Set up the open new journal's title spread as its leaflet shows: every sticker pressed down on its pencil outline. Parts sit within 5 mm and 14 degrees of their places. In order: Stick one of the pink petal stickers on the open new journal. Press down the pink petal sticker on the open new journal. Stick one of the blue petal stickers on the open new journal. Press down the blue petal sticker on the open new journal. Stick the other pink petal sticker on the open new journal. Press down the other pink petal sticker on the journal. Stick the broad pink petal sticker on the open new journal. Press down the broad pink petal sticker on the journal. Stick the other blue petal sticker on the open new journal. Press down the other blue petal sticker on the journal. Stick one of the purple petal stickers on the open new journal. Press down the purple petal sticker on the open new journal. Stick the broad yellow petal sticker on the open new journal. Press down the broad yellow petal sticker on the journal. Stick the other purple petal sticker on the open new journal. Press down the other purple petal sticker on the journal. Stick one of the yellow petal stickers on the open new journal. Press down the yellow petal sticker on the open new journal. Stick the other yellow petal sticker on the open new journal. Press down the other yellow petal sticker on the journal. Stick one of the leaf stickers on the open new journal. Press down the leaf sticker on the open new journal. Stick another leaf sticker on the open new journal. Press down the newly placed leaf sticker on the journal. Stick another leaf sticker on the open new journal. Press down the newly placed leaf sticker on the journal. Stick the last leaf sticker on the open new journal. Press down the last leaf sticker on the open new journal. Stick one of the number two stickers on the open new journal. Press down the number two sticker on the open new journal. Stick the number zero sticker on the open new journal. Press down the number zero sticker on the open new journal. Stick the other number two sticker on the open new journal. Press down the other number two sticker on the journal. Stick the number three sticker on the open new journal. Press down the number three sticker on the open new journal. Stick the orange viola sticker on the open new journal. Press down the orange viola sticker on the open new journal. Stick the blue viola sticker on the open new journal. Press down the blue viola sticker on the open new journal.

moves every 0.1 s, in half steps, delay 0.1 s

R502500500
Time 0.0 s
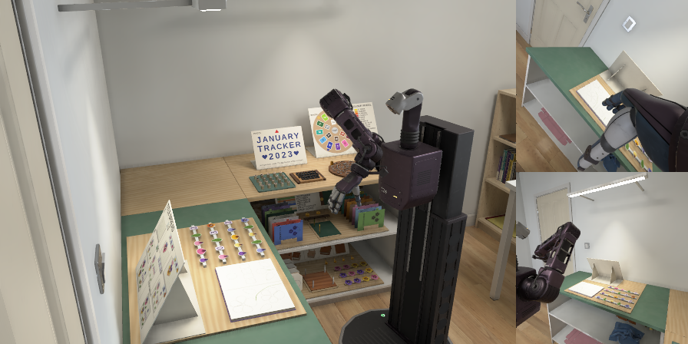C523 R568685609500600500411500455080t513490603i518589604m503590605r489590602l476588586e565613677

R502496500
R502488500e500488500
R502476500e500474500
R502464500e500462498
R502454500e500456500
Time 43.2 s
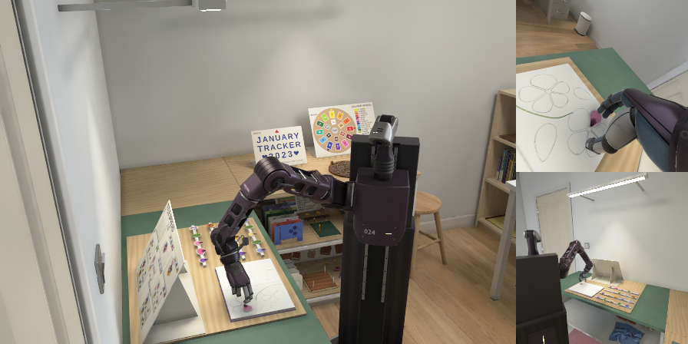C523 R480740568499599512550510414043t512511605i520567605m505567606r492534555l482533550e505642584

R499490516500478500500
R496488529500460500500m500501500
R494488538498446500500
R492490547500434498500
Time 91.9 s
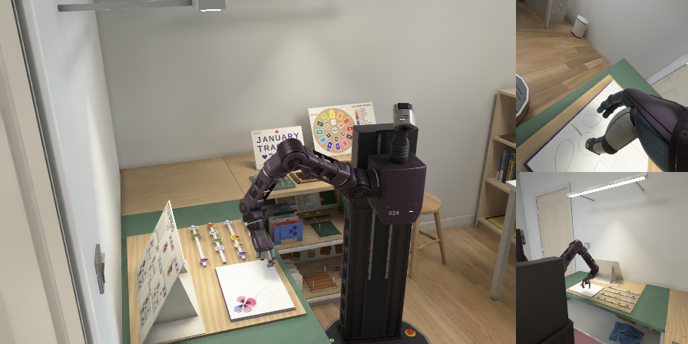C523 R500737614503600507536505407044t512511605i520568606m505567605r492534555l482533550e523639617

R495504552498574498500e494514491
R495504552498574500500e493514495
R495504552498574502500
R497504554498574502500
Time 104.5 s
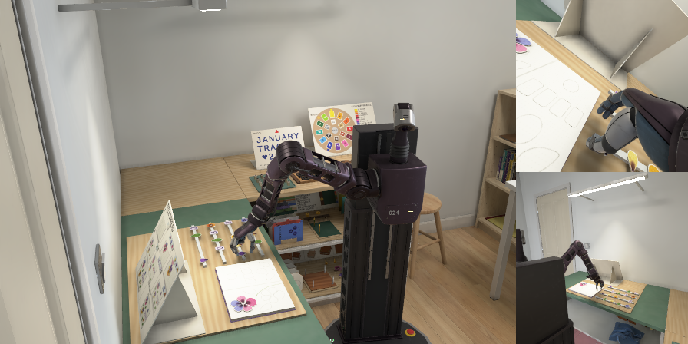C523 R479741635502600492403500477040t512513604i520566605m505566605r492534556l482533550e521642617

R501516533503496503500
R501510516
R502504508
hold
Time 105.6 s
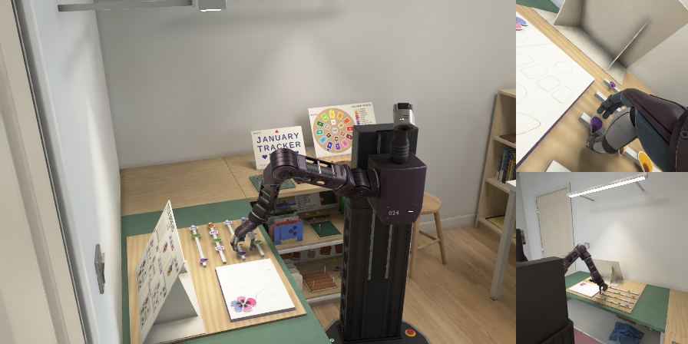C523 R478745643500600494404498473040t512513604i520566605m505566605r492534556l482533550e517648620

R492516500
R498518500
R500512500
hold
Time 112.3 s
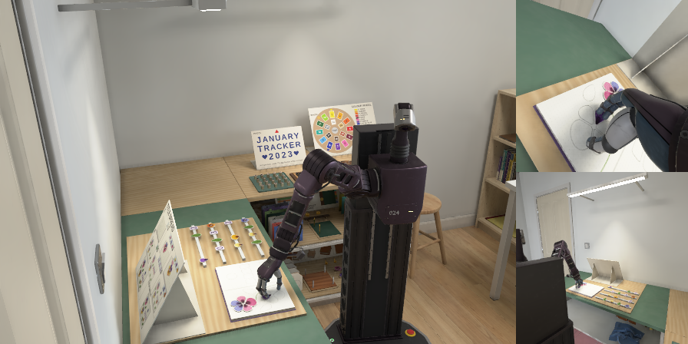C523 R503746580511599501416510446039t512513605i520565606m505564605r492534555l482533550e543640592

R502470500m500501500
R504470501
R502480502
R502490502
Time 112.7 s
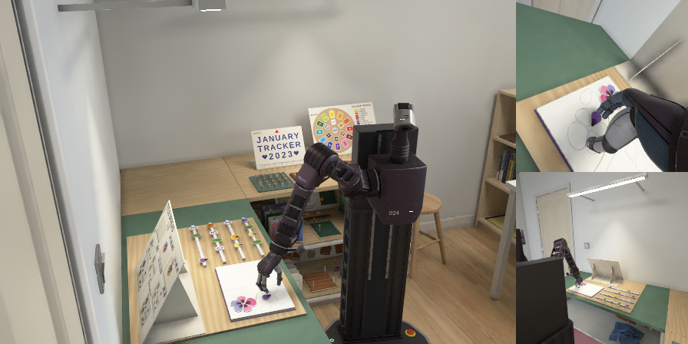C523 R504741580511599501416510446039t512513605i520565606m506566605r492534555l482533550e544636595

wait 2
R502500500
hold
R500498502t500499500i500502500m500501500
R496492517500504500500
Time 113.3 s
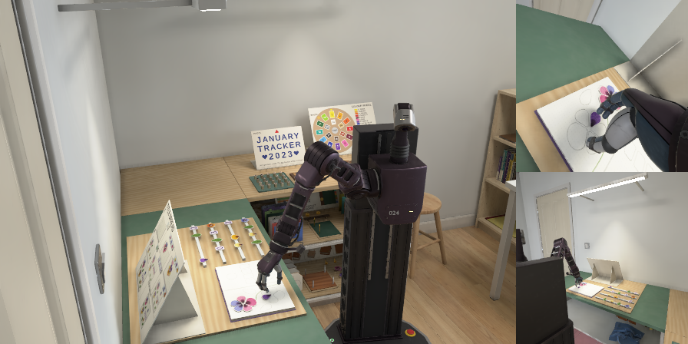C523 R504741580512599501416510446039t512513605i520565606m506566605r492534555l482533550e545635595

R489484533500508500500
R482480557498516502500e484484530
R474482579498522502500
R466490599499528504500
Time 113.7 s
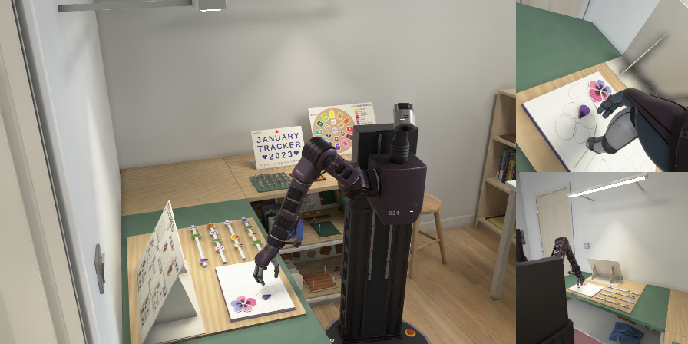C523 R501738588511599500412509453041t512512605i520567606m506567605r492534555l482533550e543632599

R459496613499530504500
R458500618499532504500e455508538
R458502620499534504500e452510545
R458504620501534504500e452514545
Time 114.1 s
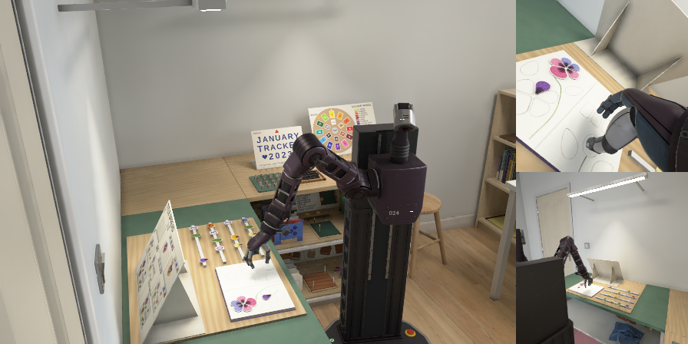C523 R492737611508600496404507472041t512512605i520567606m506567605r492534555l482533550e536632607

R458504620501534506500e454518545
R458506618501532506500e455526538
R458506618501532506500e457534528
R458506618501534506500e459544517
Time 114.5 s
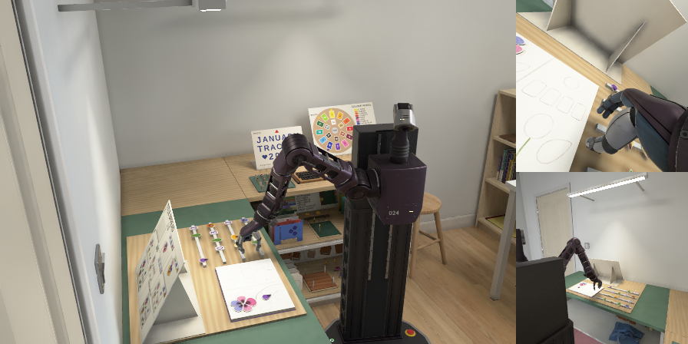C523 R485738632504600495400504493041t512512605i520567606m506567605r492534555l482533550e527635616

R458506618501534506500e459550517
R460508615501532506500e458558515
R460512609501530504500e460558521
R467518593503528503500e464552530
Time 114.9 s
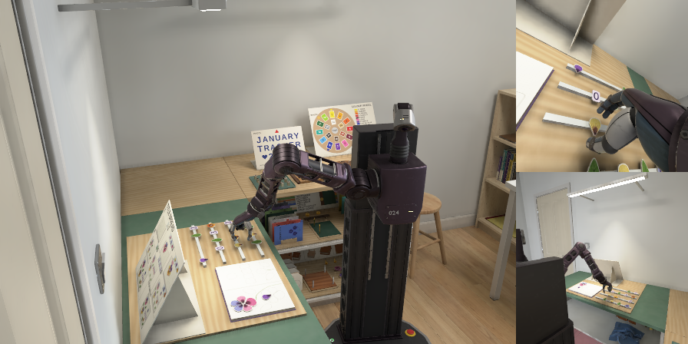C523 R475740659500600494402501518041t512512605i520567606m506567605r492534555l482533550e519644620

R474520571503522503500
R484518549503514503500
R490514529500508502500
R495508513500504502500
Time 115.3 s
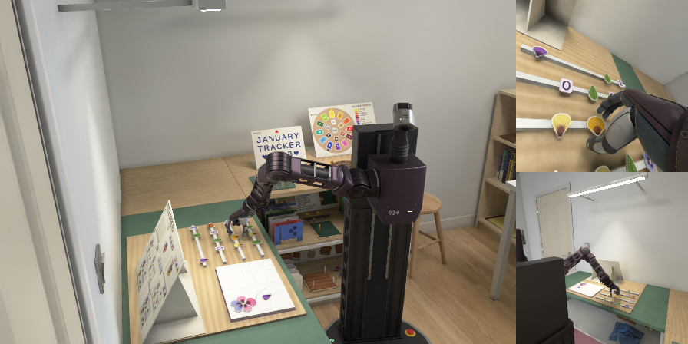C523 R470744673498600495405499531041t512512605i520567606m506567605r492534555l482533550e513653626

R499504506500504502500
hold
R502500500
hold
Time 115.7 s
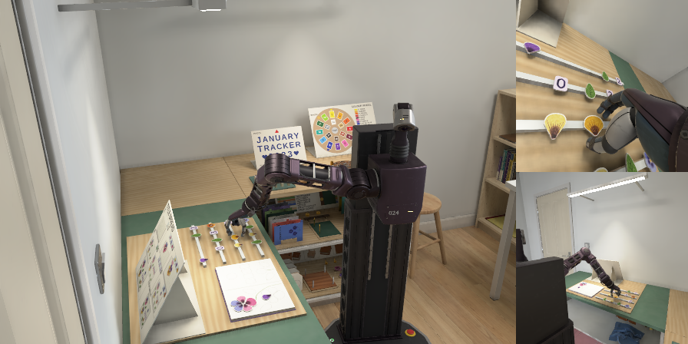C523 R469745674497600495406499533041t512512605i520567606m506567605r492534555l482533550e512655627

hold
R502498500
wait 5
R502498498
hold
hold
hold
R498504502
R495510505
R495516505e492526500
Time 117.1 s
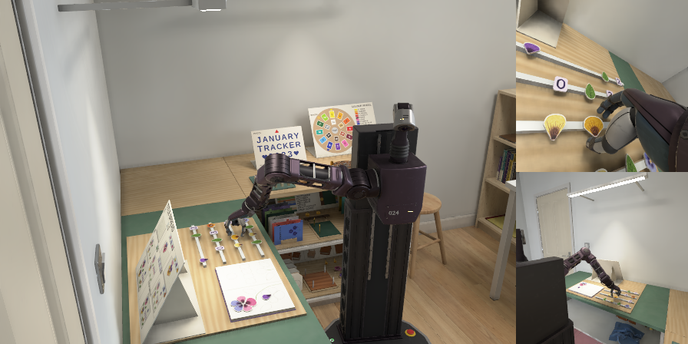C523 R469745674497600496406499533041t512512605i520567606m506567605r492534555l482533550e511655627

R497516503e493526495
R500512500
hold
hold
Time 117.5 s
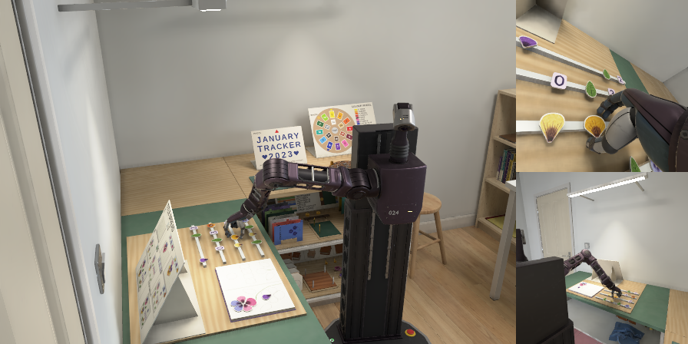C523 R468748675497600495406499533041t512512605i520567606m506567605r492534555l482533550e510659627

hold
R504498499t500505500i500495500m500495500
hold
Rt500505500i500494500m500495500
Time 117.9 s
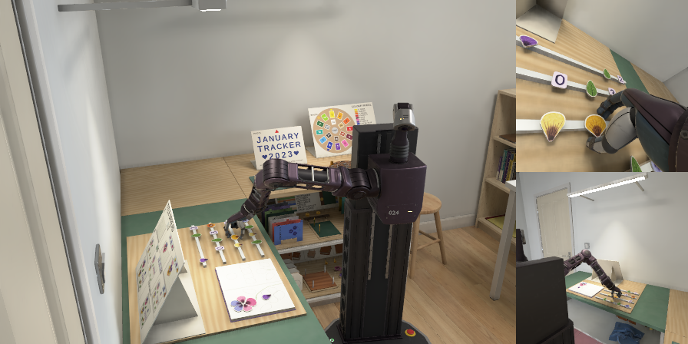C523 R468749675497600495406499533038t512514605i520565606m506565605r492534555l482533550e510660627

R502498500i499498500m500499500
Rt500503499i499498499m500498499r500500499l500500499
Rt500503499r500500498l500500498
hold
Rr500500498
